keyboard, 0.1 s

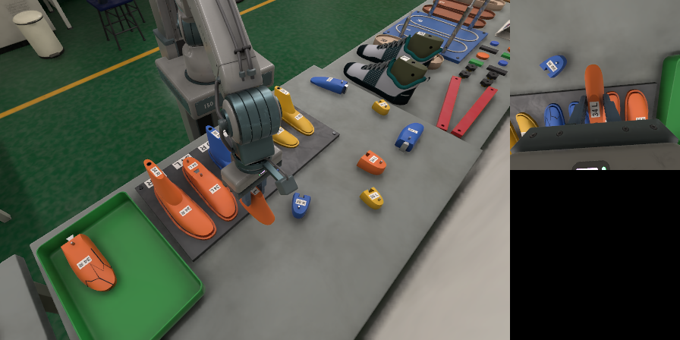R -10 469 277, -1 100 1, -73 0 -68, 29. Base. Camera 563, -1 81 59, 100 1 0

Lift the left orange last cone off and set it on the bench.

> d19 f6 s14 x29
